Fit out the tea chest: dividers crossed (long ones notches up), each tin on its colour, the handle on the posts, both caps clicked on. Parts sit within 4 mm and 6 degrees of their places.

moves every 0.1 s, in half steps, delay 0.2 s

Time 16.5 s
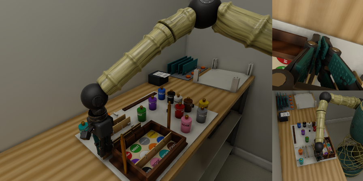C526 R457617363500600499427500569003e554503410

R461498457e469514461
R470500468e476512470
R482500481e486508483
R493500491e494504492
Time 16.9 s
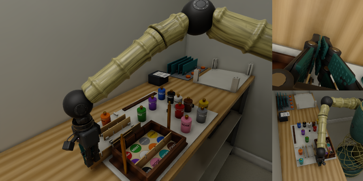C526 R447618352500600500427500569003e545508399

Re497504500
R500500500500500500510
R500500500500500500508
hold
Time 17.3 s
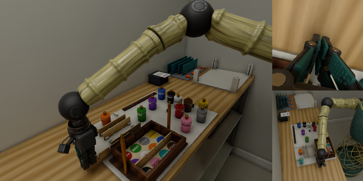C526 R446618351500600500427500569008e544509399

hold
R501500502
R507500509
R519500521
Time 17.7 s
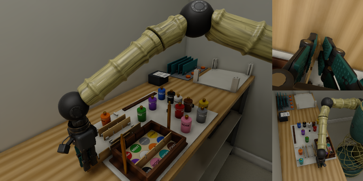C526 R446618351500600500427500569014e544509399

R535498538
R548500551
R553500555e543480550
R552500553e543482548
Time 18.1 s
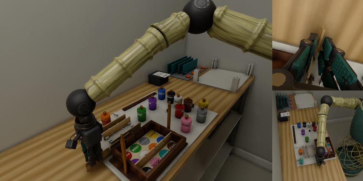C526 R453618358500600500427500569014e549505405

R541498542e534486537
R528500529e523490523
R516502518e513496513
Re505500506
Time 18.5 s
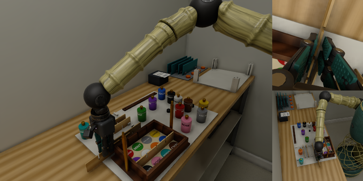C526 R461618366499600500427500569013e556502412

R508502504
hold
hold
R503502500
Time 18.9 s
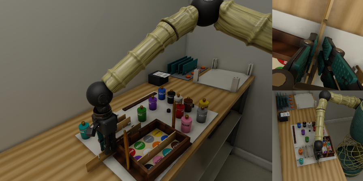C526 R462618368500600500428500569013e557501413

hold
hold
hold
hold
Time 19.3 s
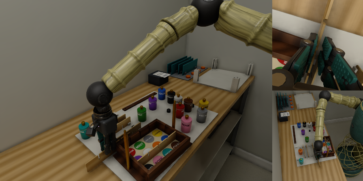C526 R462618368500600500428500569013e557502413

hold
hold
hold
R502502499500500500487
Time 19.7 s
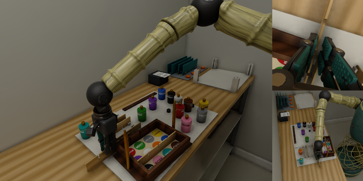C526 R462618368500600500428500569013e557502413

hold
R500500497
hold
hold
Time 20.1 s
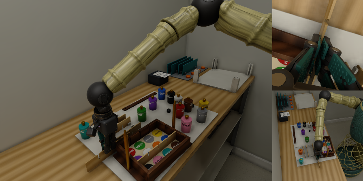C526 R462618368500600500428500569003e557502413

R498494497
R496490495
R495484494
R494480492
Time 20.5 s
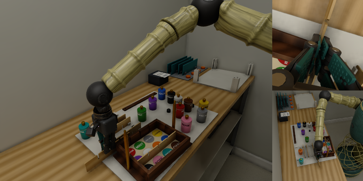C526 R462617367500600499428500569003e557501413

R496470495
R502460499e511484501
R512440503e525470509
R528426506e537454511
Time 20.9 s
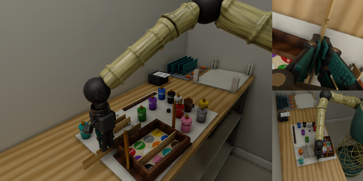C526 R461611366500600500428500569003e558498412

R553432512500502500500e555446521
R578454518500504500500e565450530
R594476522499506498500e573454537
R601490524499506498500e573460537
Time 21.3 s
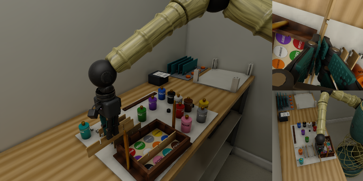C526 R471598369499600500429499570003e569487416

R603500523500506497500e574466536
R597502523e568472531
R579508519500504497500e554480523
R557518514499504498500e535490518
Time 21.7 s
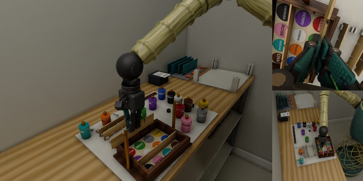C526 R490596373499600500431499573003e581481422

R532530508e512502511
R512532503e495510504
R503522500e490510500
Re497502500
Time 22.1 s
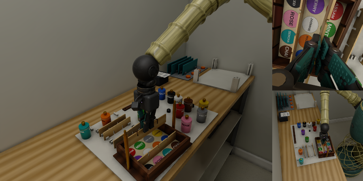C526 R501601376500600499433500574003e589478426

hold
hold
hold
R500502497
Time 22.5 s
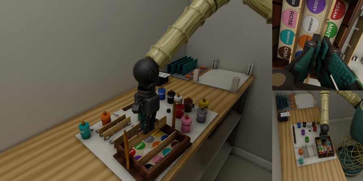C526 R501602376500600499433500574003e589479426

R500504497
R502508499
R500510500
R500510500
R500510500
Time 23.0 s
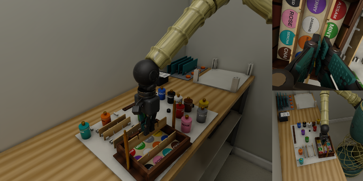C526 R501604375500600499433500574003e588480426

R500512500
R500512500
R500510500e495508504
R500510500e495508504
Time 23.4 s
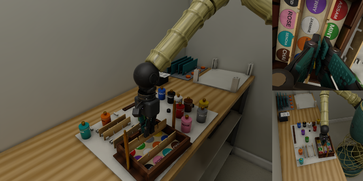C526 R501607375500600499433500574003e587481426

R500512500e496506501
R500512500e494504499
R500510500e494504499
R500510500e494504499
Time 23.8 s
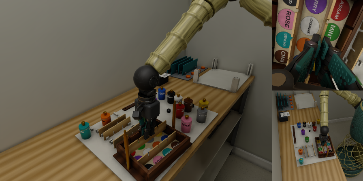C526 R501609376500600499433500574003e586482426

R499510498e494506499
R499510498e494506499
R502512499e494506499
R502512499e494504499
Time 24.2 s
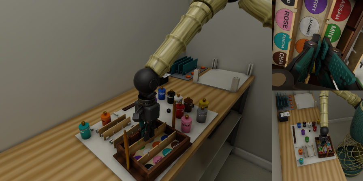C526 R501611375500600499433500574003e584483426

R500510500e494504499
R500510500e493506501
R500512500e493508501
R500510500e494506499
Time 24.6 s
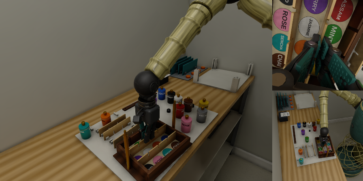C526 R501614376500600499433500574003e583484426

R500506500e497502500
Re499500498
hold
hold
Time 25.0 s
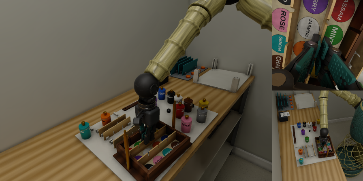C526 R501615376500600499433500574003e583485426

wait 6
R500500500500500500510
hold
hold
R499500498
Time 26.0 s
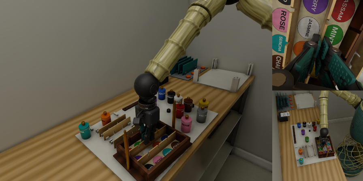C526 R501615376500600499433500574008e583485426

R499494498
R500482500
R498464501
R495442507
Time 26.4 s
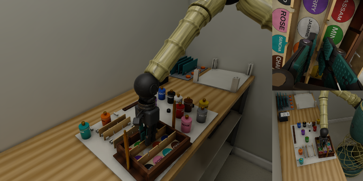C526 R501614376500600499433500574016e583484426

R485434517500498500510e527480504
R467448536500496500500e517500512
R454474554500494500500e502522519
R446500563500494500500e489534519
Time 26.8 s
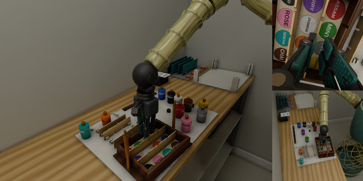C526 R499603378500600500432500573022e588481427

R446516563500494500500e480540516
R454524552503494500500e477540513
R464528539503496500500e479534509
R481532521501498502500
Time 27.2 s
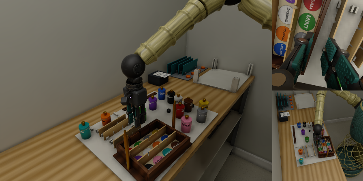C526 R489602390500600499429501571026e586487430

R492530509
R498516501
hold
hold
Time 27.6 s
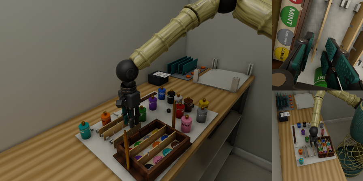C526 R484609395500600500428500569026e582493432

hold
hold
R501514502
R503530500
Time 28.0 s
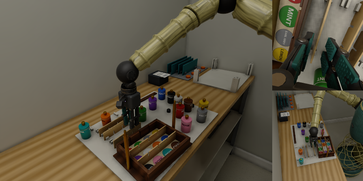C526 R484609395500600500428500569026e582492431

R502540499
R500538497500500500494
R502526499
R500512500
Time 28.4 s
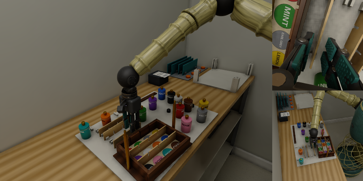C526 R484616396500600500428500569026e581494432

hold
hold
R500498500500500500480
hold
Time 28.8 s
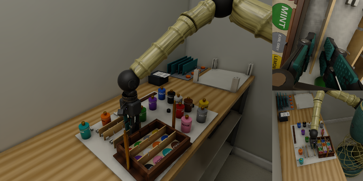C526 R484618395500600500428500569020e579496431

hold
hold
R499496498
R499482498e508498504
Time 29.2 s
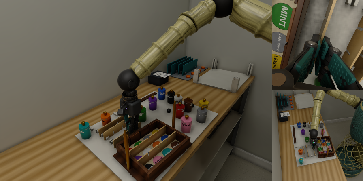C526 R484618396500600500428500569003e579496432

R502464499
R506450498500502500500
R511444494500508500500
R513452490499520498500
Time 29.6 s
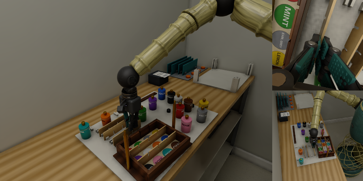C526 R484611395499600500428500569003e582493431

R515462490499532498500e517466489
R520472489500538500500e516466488
R524476486500540500500
R528480483499540498500
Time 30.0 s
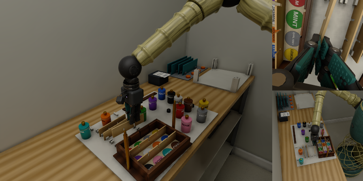C526 R488603393500600500444500583003e586485429

R529484482499538498500
R530490484500538500500e515466480
R532492482500540500500e515466480
R532494482500540500500
